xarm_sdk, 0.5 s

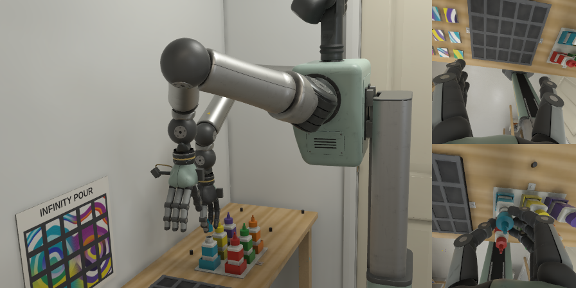R 468 -28 974, -1 0 -100, 12 -99 0, 27, tips 0 -22 145, 23 15 146, 0 23 147, -23 15 146. L 392 275 1125, 0 0 -100, 0 -100 0, 126, tips 0 76 145, 23 -74 147, 0 -74 147, -23 -74 147. Base. Camera -159 1394 1575, 37 -91 -20, -93 -37 -4
right.set_servo_cartesian([467.5, -28.3, 973.9, -179.7, 0.3, 6.7])
right.set_gripper_position(180)
right.move_thumb(0.0, -21.5, 145.3)
right.move_index(23.0, 15.5, 145.5)
right.move_middle(0.0, 22.8, 147.0)
right.move_ring(-23.0, 15.3, 145.6)
left.set_servo_cartesian([392.2, 275.3, 1124.9, -180.0, 0.1, 0.0])
left.set_gripper_position(850)
left.move_thumb(0.0, 75.7, 144.9)
left.move_index(23.0, -74.1, 146.5)
left.move_middle(0.0, -74.1, 146.5)
left.move_ring(-23.0, -74.1, 146.5)
base.move(0.0, 0.0, 0.0)

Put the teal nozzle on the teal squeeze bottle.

right.set_servo_cartesian([465.3, -30.5, 954.6, -179.7, 0.3, 6.7])
right.set_gripper_position(78)
right.move_thumb(0.0, -14.5, 143.5)
right.move_index(23.0, 15.4, 145.6)
right.move_middle(0.0, 11.9, 143.6)
right.move_ring(-23.0, 15.2, 145.6)
left.set_servo_cartesian([392.0, 275.5, 1124.9, -180.0, 0.1, 0.0])
base.move(0.2, 0.1, 0.0)
